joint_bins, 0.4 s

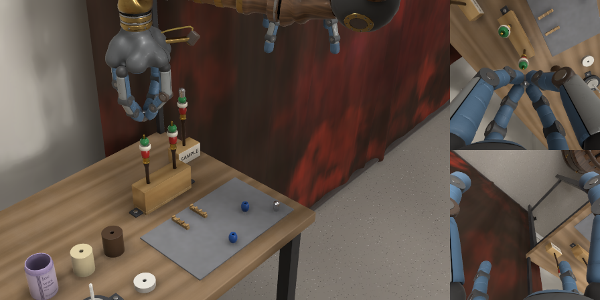R joints 16 18 -21 91 7 -107 -83, 659 -230 278, 0 0 -100, 0 100 0, 195, tips 0 -110 179, 109 0 179, 0 109 179, -109 0 179. L joints -49 35 78 87 -34 -94 -10, 662 249 246, 0 0 -100, -94 -33 0, 12, tips 0 16 179, 16 0 178, 0 -16 179, -16 0 179. Torso joints 743. Camera -236 864 852, 61 -57 -55, -68 -73 0

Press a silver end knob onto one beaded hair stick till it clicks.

128 128 128 128 128 128 128 255 128 128 128 128 128 128 128 128 128 128 128 128 131 128 127 121 128 133 130 0 128 128 128 128 128 128 128 128 128 128 129 127 128
